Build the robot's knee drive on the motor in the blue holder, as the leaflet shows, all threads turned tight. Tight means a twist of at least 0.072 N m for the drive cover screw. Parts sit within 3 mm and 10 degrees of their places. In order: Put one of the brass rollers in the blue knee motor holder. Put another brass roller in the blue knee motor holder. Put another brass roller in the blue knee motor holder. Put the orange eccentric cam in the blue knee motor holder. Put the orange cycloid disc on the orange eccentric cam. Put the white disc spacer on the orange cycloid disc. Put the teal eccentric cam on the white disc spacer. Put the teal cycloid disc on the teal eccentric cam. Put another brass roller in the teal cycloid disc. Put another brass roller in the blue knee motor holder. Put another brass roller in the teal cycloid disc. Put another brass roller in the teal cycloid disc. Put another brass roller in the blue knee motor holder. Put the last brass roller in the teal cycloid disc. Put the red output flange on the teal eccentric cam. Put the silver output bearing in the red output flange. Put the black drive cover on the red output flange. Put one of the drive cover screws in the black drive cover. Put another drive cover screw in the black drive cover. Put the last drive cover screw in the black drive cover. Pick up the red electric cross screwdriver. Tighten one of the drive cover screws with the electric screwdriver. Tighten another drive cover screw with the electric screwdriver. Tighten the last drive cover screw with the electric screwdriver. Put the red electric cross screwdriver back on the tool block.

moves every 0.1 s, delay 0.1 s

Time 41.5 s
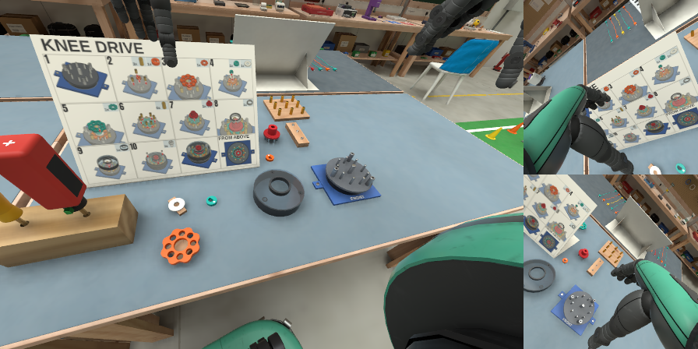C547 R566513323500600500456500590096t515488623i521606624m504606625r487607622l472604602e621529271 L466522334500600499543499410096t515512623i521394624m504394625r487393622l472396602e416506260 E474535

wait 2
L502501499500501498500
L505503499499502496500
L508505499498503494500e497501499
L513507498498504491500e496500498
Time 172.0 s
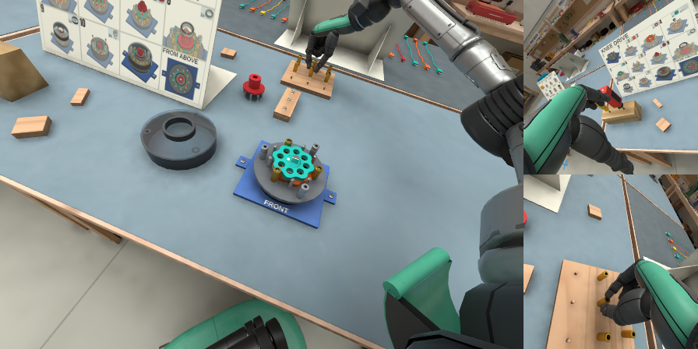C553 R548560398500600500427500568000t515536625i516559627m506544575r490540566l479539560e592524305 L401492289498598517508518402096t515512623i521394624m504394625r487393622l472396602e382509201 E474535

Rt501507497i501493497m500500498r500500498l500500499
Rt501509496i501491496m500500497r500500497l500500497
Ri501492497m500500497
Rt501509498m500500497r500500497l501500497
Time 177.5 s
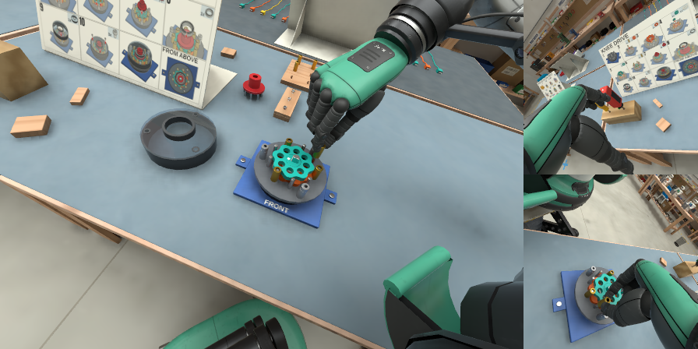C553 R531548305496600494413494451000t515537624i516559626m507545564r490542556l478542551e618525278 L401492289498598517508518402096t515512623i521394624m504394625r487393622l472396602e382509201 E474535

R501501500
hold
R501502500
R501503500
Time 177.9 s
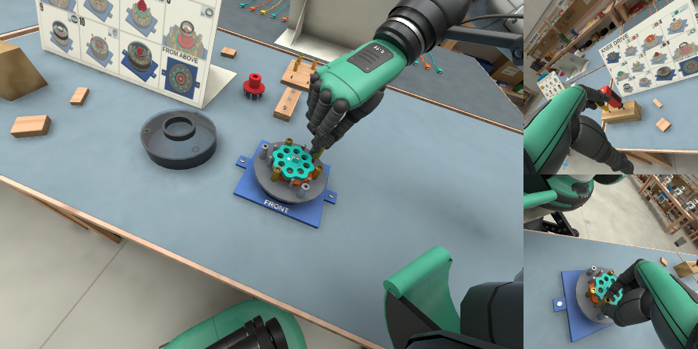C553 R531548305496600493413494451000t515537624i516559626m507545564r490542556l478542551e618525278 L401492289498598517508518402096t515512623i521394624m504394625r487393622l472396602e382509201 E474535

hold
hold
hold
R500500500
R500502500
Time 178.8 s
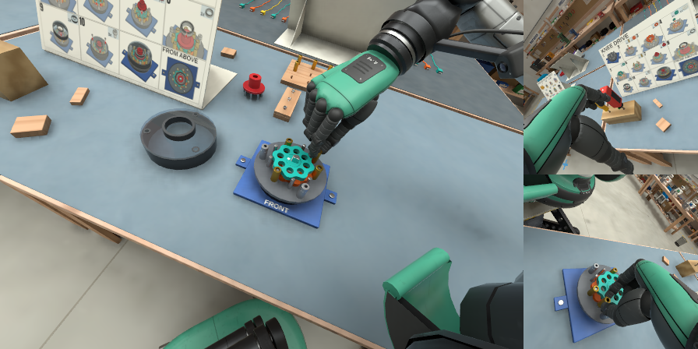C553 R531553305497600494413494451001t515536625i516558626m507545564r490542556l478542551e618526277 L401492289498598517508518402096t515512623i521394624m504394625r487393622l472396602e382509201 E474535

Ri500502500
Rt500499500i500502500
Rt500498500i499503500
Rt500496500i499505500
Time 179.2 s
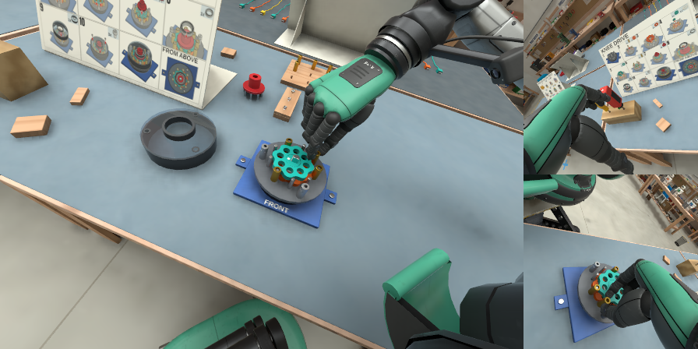C553 R531553305496600494413494451003t515535625i516560626m507545564r490542556l478542551e618526277 L401492289498598517508518402096t515512623i521394624m504394625r487393622l472396602e382509201 E474535

Ri499505500
Rt500498500i499504500
Ri500501500
Ri500499500m500499503r500500502l500499502
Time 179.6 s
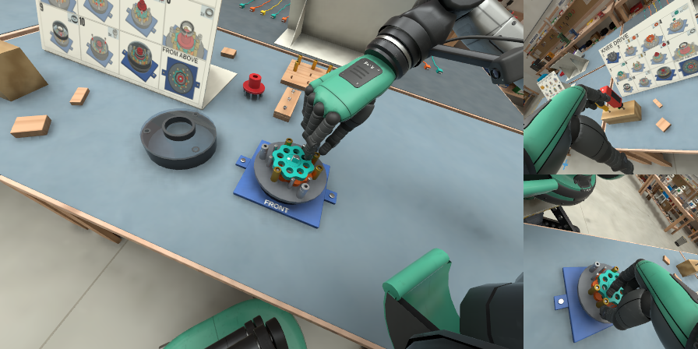C553 R531553305496600494413494451008t514531624i515565626m507545564r490542557l478541552e618526277 L401492289498598517508518402096t515512623i521394624m504394625r487393622l472396602e382509201 E474535

hold
Rm500500502
Rm500500501r500499501l501500501
Rm500500501r500499501
R500498499
R500493499
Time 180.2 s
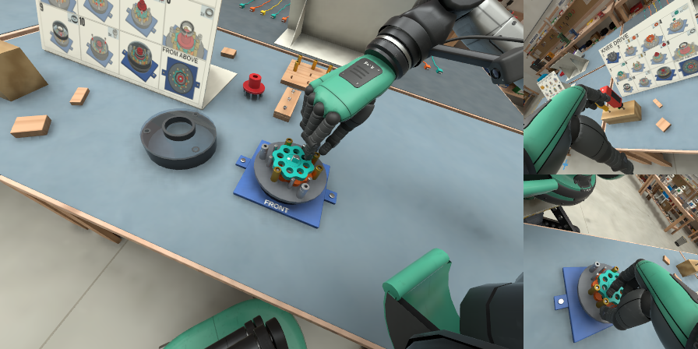C553 R531552305496600494413494451008t514531624i515564626m507544567r490541559l478541554e618526277 L401492289498598517508518402096t515512623i521394624m504394625r487393622l472396602e382509201 E474535

R502487503500501500500t500497500i500502500m500500502r500500502l500499502
R507488520500508500500i500501500r500499504l501498503
R512491538501516500500m500500502r500499504
R516495551501521499500m499500502r500500504l501499503
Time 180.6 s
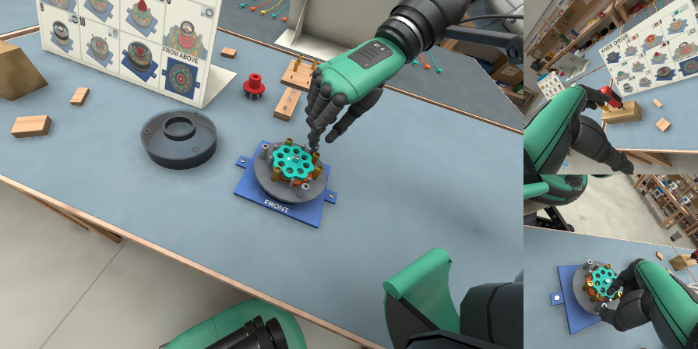C553 R534548313496600495408494462011t514529625i515566626m507544569r490540563l479539556e618525278 L401492289498598518508518402096t515512623i521394624m504394625r487393622l472396602e382509201 E474535

R519497558501524499500r500500502
R519498561501525499500t501500500m500500502r500500502
R519499561501525498500m500500502l500500501
R519500561501526498500m500500502r500500501l500500501
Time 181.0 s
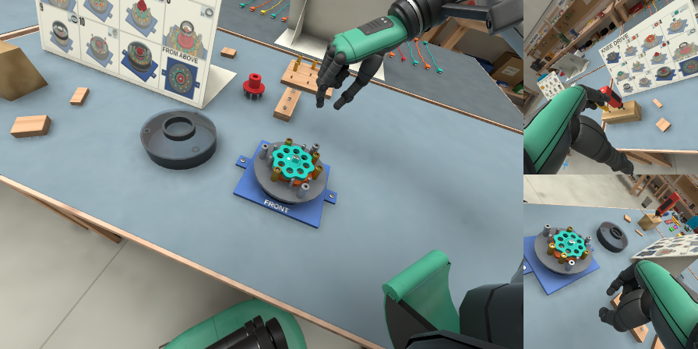C553 R542547339496600497400496497011t515528624i515566626m506544571r490540565l479539558e615525282 L401492289498598518508518402096t515512623i521394624m504394625r487393622l472396602e382509201 E474535

R520500561501526498500m500500502r500500501e490496515
R520500561502525498500m500500502e489494517
R519499561502525498500m500500502e487494518
R519502561502526498500m500500502
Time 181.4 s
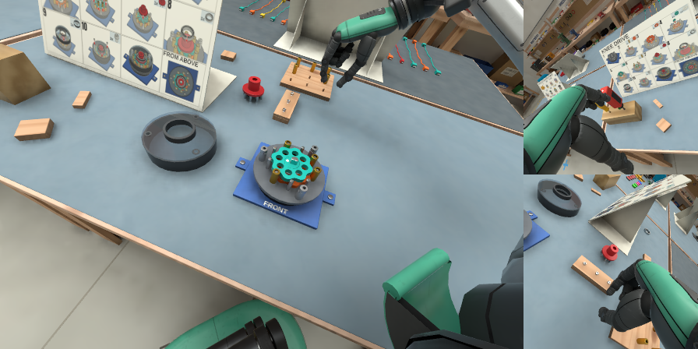C553 R551547369498600498408499539011t515528624i515566626m506543573r490540566l479539559e610524290 L401493289498598517508518402096t515512623i521394624m504394625r487393622l472396602e381509201 E474535

R518503561502525498500
R517506556501523499500
R515509548501521499500
R510512533501514499500
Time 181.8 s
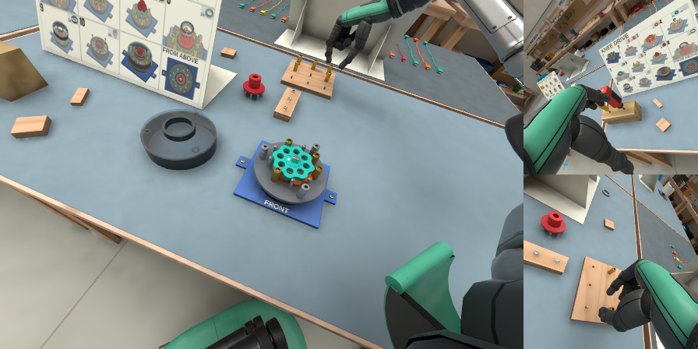C553 R558550389499600499423500564011t515528624i515566626m506543574r490540566l479539559e600522299 L401492289498598517508518402096t515512623i521394624m504394625r487393622l472396602e382509201 E474535

R505513518502507499500
R502509507502503499500
R501502501501501499500
hold
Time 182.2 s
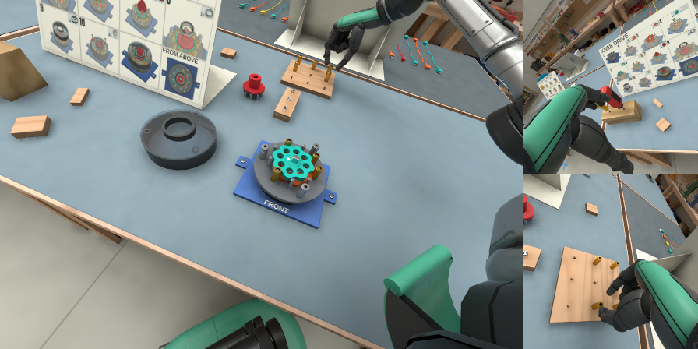C553 R560554394500600500427500569011t515528624i515566626m506543574r490540566l479539559e599523301 L401492289498598517508518402096t515512623i521394624m504394625r487393622l472396602e382509201 E474535

R500499500
R500501500
R500503500
R500506500
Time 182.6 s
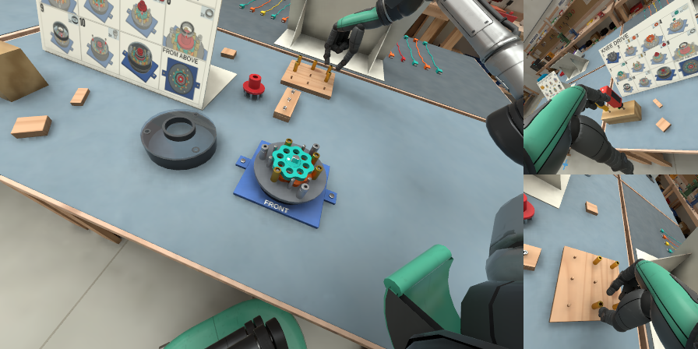C553 R560554394500600500427500569011t515528624i515566626m506543574r490540566l479539559e599523301 L401492289498598517508518402096t515512623i521394624m504394625r487393622l472396602e382509201 E474535

R500512500
R500516500
R500512500
hold
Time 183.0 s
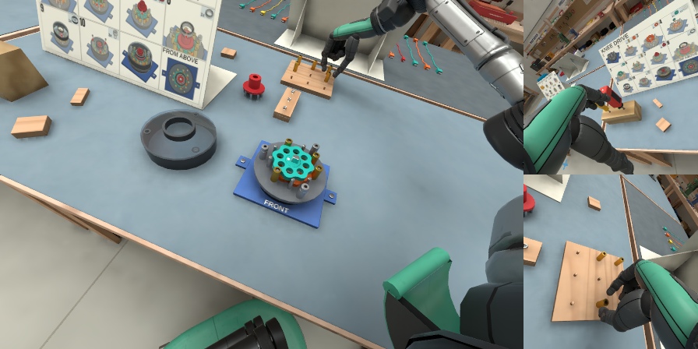C553 R560560394500600500427500569011t515528624i515566626m506543574r490540566l479539559e599525300 L401492289498598517508517402096t515512623i521394624m504394625r487393622l472396602e382509201 E474535

hold
Rt500503500i500496500
Rt500505500i501494500
Rt500505500i501494500
Rt500505500i501493500
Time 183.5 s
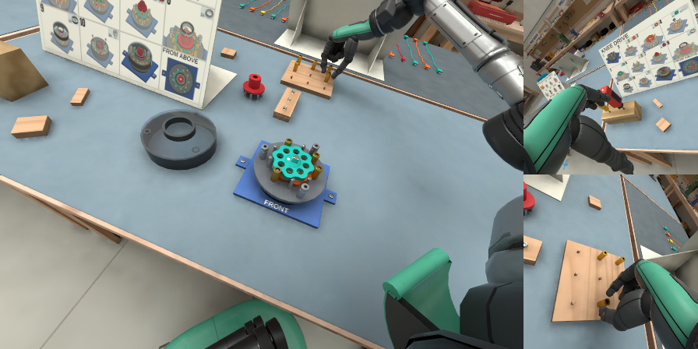C553 R559560394500600500427500569006t515532625i516561626m506543574r490540566l479539559e599525300 L401492289498598517508518402096t515512623i521394624m504394625r487393622l472396602e382509201 E474535

Rt499505500i500494500
Rt499505500i500494500
Rt500503499i500496498
Rt502507497i502491496m500500497r500501498l500501498
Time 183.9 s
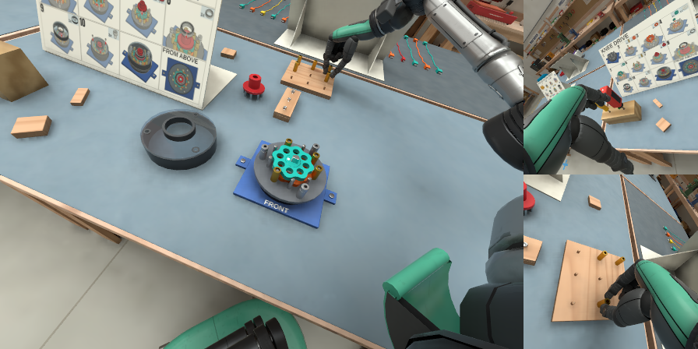C553 R560560394500600500427500569001t514534625i516557627m506543574r490540566l479539559e600525300 L401492289498598517508518402096t515512623i521394624m504394625r487393622l472396602e382509201 E474535

Rt502509497r500500497l501500497
Rt501510497i501491497m500500497l501500497
Rm500500497r500500497l501501497
Rm500500497r500500497l501500498
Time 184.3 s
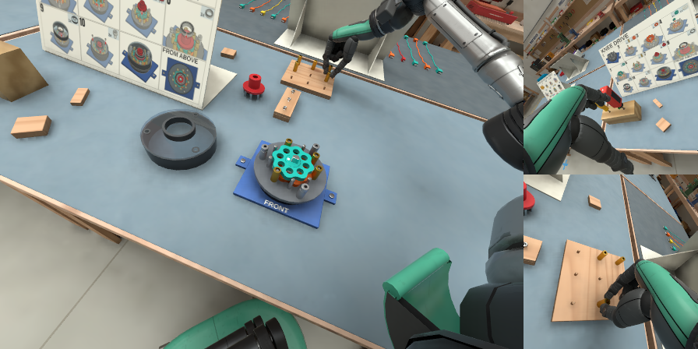C553 R560560394500600500427500569000t515535624i516556626m506544571r490540563l479539556e599525300 L401492289498598517508518402096t515512623i521394624m504394625r487393622l472396602e382509201 E474535

Rm500500497l500500498
R500498500m500500497r500500497l500500498
R500489500
R499479497500499500500m500500497r500501497l500501498
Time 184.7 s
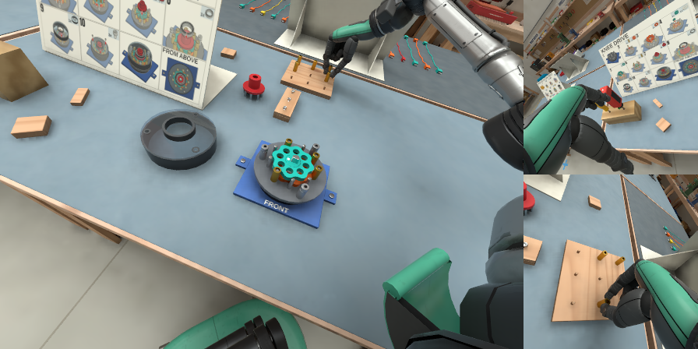C553 R560558394500600500427500569000t515535624i516556626m507544567r490540559l479540553e599524300 L401492289498598517508517402096t515512623i521394624m504394625r487393622l472396602e382509201 E474535

R493476481500491500500e506492495
R487477464500482499500e513494488
R483475453500476499500m500501498r500501499l500501499e514498487
R480475448499472500500e512498488
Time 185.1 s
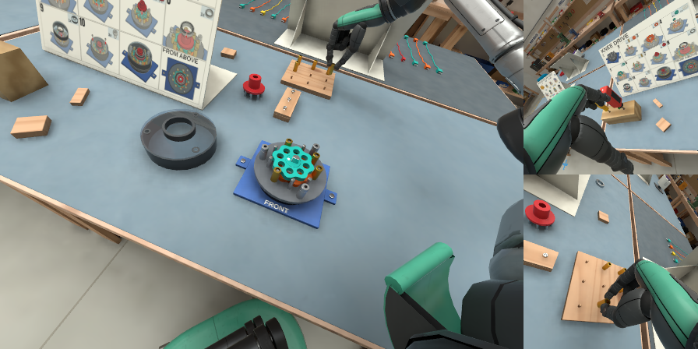C553 R556549384501600500416500555000t515535624i516556626m507544565r490541558l479540552e604522296 L401492289498598517508518402096t515512623i521394624m504394625r487393622l472396602e382509201 E474535

R479481444499471500500
R478487443499470499500
R477493441499469499500
R477497440499468499500
